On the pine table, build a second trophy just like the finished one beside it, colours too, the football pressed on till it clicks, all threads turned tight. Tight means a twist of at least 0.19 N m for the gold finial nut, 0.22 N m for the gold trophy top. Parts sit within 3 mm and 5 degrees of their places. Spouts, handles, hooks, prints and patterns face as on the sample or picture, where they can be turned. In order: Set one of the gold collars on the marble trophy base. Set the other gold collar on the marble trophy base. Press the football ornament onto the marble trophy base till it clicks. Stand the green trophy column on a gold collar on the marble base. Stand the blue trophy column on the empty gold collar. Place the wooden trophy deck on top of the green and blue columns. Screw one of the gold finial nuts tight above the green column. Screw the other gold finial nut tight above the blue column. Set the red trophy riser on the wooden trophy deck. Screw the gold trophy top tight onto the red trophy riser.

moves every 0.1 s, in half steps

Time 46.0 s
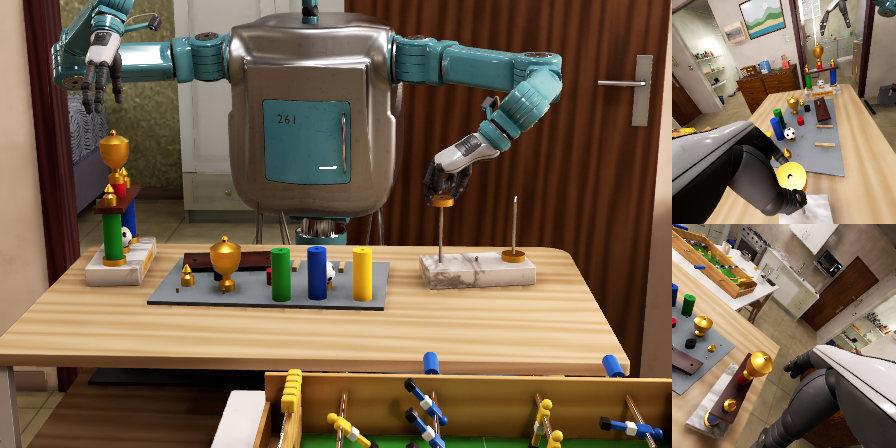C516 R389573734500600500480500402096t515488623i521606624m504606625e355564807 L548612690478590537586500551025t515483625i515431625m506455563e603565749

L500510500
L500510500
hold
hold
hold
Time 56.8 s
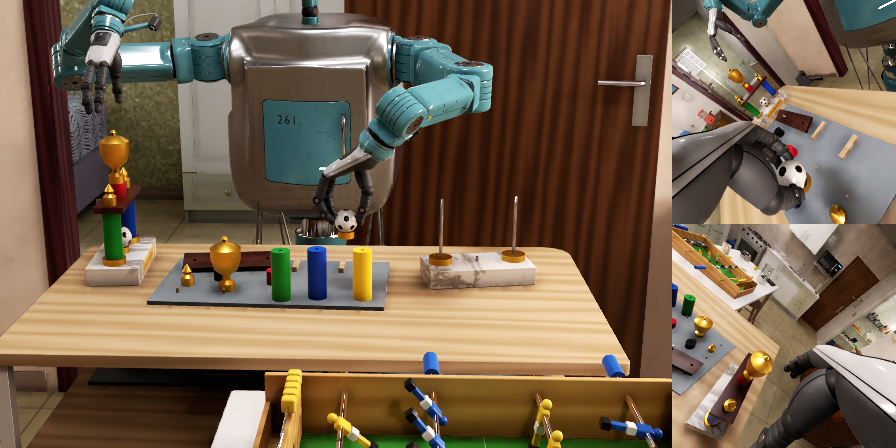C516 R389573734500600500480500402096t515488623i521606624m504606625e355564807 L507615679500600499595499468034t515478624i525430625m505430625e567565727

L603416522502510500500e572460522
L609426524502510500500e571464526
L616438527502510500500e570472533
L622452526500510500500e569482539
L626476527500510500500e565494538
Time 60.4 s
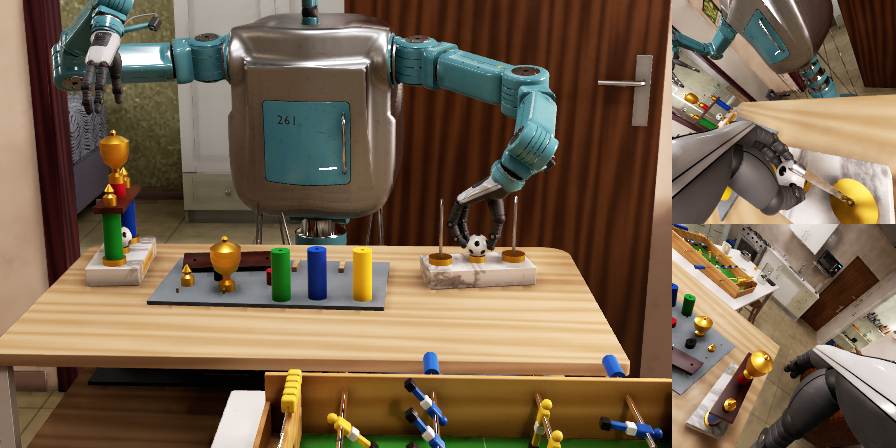C516 R389573734500600500480500402096t515488623i521606624m504606625e355564807 L566634692501600501586500448033t516478624i525430625m505430625e596572743

L502502500
hold
hold
L502500500
L502498500
L502496500
L502494500
hold
hold
L500500500
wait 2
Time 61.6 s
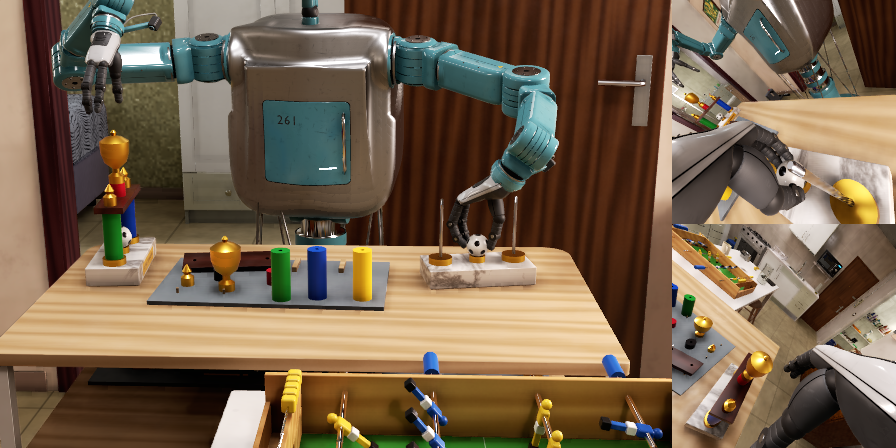C516 R389573734500600500480500402096t515488623i521606624m504606625e355564807 L566634692501600501586500448033t516478624i525430625m505430625e596572743

hold
Lt502476493i498513497m500512496
Lt500496500i500502500m500502500
Lt500501500i500499500m500499500
Lt500501500i500499500m500499500
Lt500501500i500498500m500498500
Lt500502500i500498500m500498500
Lt500503499i500497499m500497499
hold
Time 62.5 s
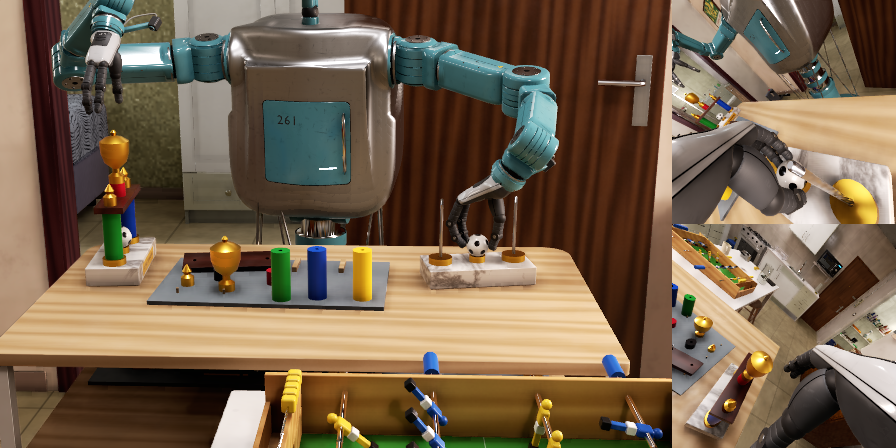C516 R389573734500600500480500402096t515488623i521606624m504606625e355564807 L567634692501600501586500448042t515482624i525426625m505426625e596572743

L500492500t500504500i500496500m500495500
L500474500t500506501i499493501m501493501
L500446498500498500500t500502501i499497501m501497501
L495412497500496500500
L480390494500486500500
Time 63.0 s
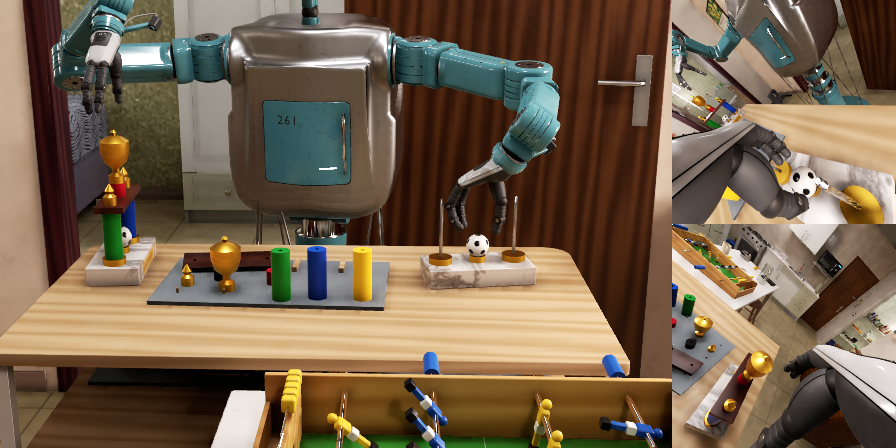C516 R389573734500600500480500402096t515488623i521606624m504606625e355564807 L566623692501600501586500450052t515487625i524420626m506420626e597568744

L456386487500470500500e507456505
L432398479500456500500
L406420470500448500500
L386446464500442502500
L378470462500440502500
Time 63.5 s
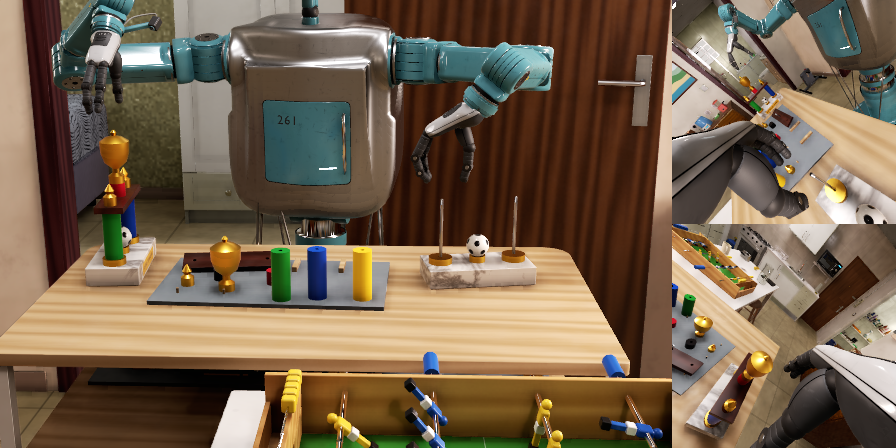C516 R389573734500600500480500402096t515488623i521606624m504606625e355564807 L547599686501600501599499487050t515486625i524421626m506421626e596559743

L373486461498440502500e471482479
L371502459498438500500
L371514459498438500500
L371526459498440500500
L373534461498440500500
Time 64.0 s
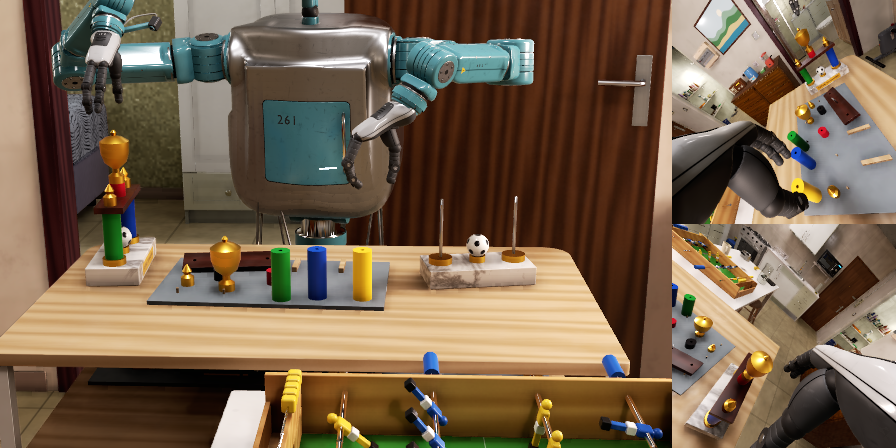C516 R389573734500600500480500402096t515488623i521606624m504606625e355564807 L514600675501600501591499540050t515486625i524421626m506421626e584556734

L375542460498438500500e410482461
L380548462498442500500e397484464
L386554462498448500500e385496469
L397560468498458500500
L419562474498472500500
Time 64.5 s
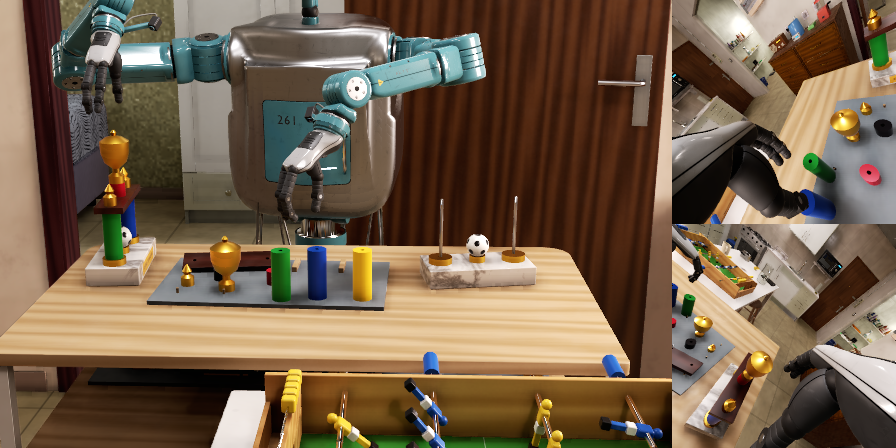C516 R389573734500600500480500402096t515488623i521606624m504606625e355564807 L483612665500600501562499578050t515486625i524421626m506421626e557554725

L445556481498486500500
L473544489498494500500
L491530496
hold
hold
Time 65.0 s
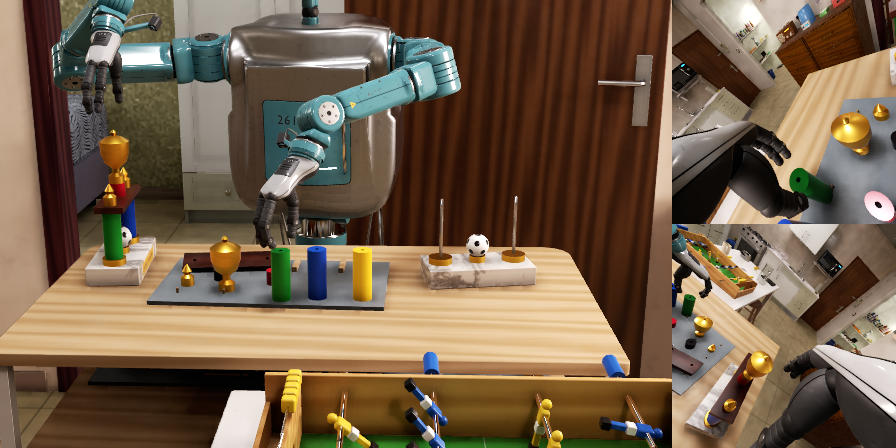C516 R389573734500600500480500402096t515488623i521606624m504606625e355564807 L475621663500600500557500582050t515486625i524421626m506421626e547560724

L502502500
hold
hold
hold
L500520500500500498500
L500540500
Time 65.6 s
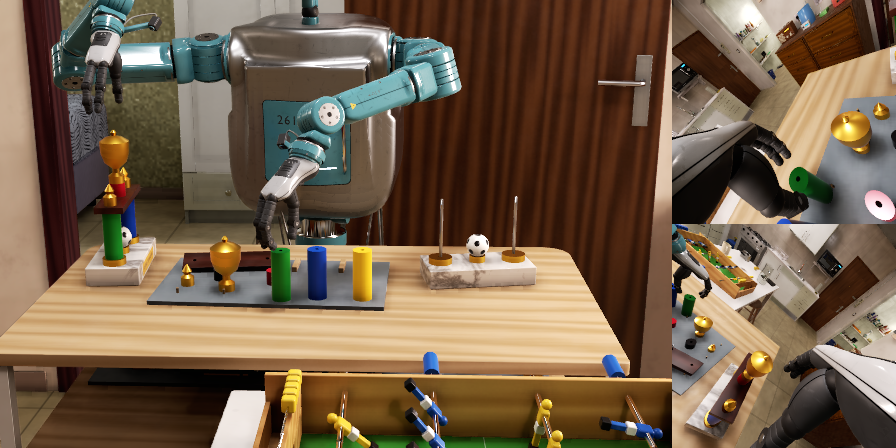C516 R389573734500600500480500402096t515488623i521606624m504606625e355564807 L476623663500600500557500582050t515486625i524421626m506421626e547560724

L500556500
L500558500
L500546502e492518500
L500530502
L500512500
